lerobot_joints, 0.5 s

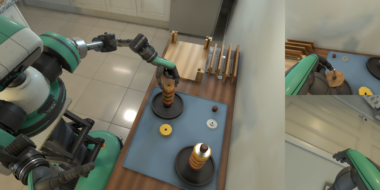R joints 52 -2 -1 139 -20 -88 100, 505 -249 460, 93 32 17, 34 -93 -11, 96, tips 15 -12 123, 21 106 124, 4 106 125, -13 107 122, -28 104 102. L joints 31 59 -4 123 53 -78 73, 534 273 171, 28 -49 -82, -87 -49 0, 29, tips 15 -16 124, 16 -76 125, 6 -45 64, -10 -42 58, -22 -41 52. Torso joints 229. Base. Camera 641 -253 855, -24 53 -82, 94 34 -6
{"right_j1.pos": 51.6, "right_j2.pos": -2.0, "right_j3.pos": -1.4, "right_j4.pos": 138.8, "right_j5.pos": -20.2, "right_j6.pos": -87.7, "right_j7.pos": 99.8, "right_grip.pos": 100, "right_thumb_x.pos": 14.9, "right_thumb_y.pos": -12.0, "right_thumb_z.pos": 123.1, "right_index_x.pos": 21.1, "right_index_y.pos": 105.7, "right_index_z.pos": 124.2, "right_middle_x.pos": 4.0, "right_middle_y.pos": 106.3, "right_middle_z.pos": 125.3, "right_ring_x.pos": -12.5, "right_ring_y.pos": 106.7, "right_ring_z.pos": 121.6, "right_little_x.pos": -28.1, "right_little_y.pos": 104.4, "right_little_z.pos": 102.2, "left_j1.pos": 30.7, "left_j2.pos": 58.6, "left_j3.pos": -4.3, "left_j4.pos": 122.6, "left_j5.pos": 52.9, "left_j6.pos": -77.8, "left_j7.pos": 73.0, "left_grip.pos": 30, "left_thumb_x.pos": 15.3, "left_thumb_y.pos": -16.1, "left_thumb_z.pos": 123.8, "left_index_x.pos": 15.6, "left_index_y.pos": -75.9, "left_index_z.pos": 125.0, "left_middle_x.pos": 6.4, "left_middle_y.pos": -44.7, "left_middle_z.pos": 64.3, "left_ring_x.pos": -10.4, "left_ring_y.pos": -42.3, "left_ring_z.pos": 57.6, "left_little_x.pos": -21.6, "left_little_y.pos": -40.9, "left_little_z.pos": 52.0, "t1.pos": 229.2, "forward.pos": 0.0, "left.pos": 0.0, "turn_left.pos": 0.0}

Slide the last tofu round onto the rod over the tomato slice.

{"right_j1.pos": 51.6, "right_j2.pos": -2.0, "right_j3.pos": -1.5, "right_j4.pos": 138.8, "right_j5.pos": -20.3, "right_j6.pos": -87.7, "right_j7.pos": 99.8, "right_grip.pos": 100, "right_thumb_x.pos": 14.9, "right_thumb_y.pos": -12.0, "right_thumb_z.pos": 123.1, "right_index_x.pos": 21.1, "right_index_y.pos": 105.6, "right_index_z.pos": 124.3, "right_middle_x.pos": 3.9, "right_middle_y.pos": 106.3, "right_middle_z.pos": 125.3, "right_ring_x.pos": -12.6, "right_ring_y.pos": 106.7, "right_ring_z.pos": 121.6, "right_little_x.pos": -28.1, "right_little_y.pos": 104.3, "right_little_z.pos": 102.2, "left_j1.pos": 28.2, "left_j2.pos": 59.6, "left_j3.pos": -1.1, "left_j4.pos": 122.8, "left_j5.pos": 54.8, "left_j6.pos": -77.2, "left_j7.pos": 72.1, "left_grip.pos": 31, "left_thumb_x.pos": 15.5, "left_thumb_y.pos": -15.1, "left_thumb_z.pos": 123.8, "left_index_x.pos": 15.6, "left_index_y.pos": -76.4, "left_index_z.pos": 125.5, "left_middle_x.pos": 6.5, "left_middle_y.pos": -44.8, "left_middle_z.pos": 64.3, "left_ring_x.pos": -10.6, "left_ring_y.pos": -42.5, "left_ring_z.pos": 57.5, "left_little_x.pos": -21.0, "left_little_y.pos": -40.5, "left_little_z.pos": 52.2, "t1.pos": 229.2, "forward.pos": 0.1, "left.pos": 0.0, "turn_left.pos": 0.0}
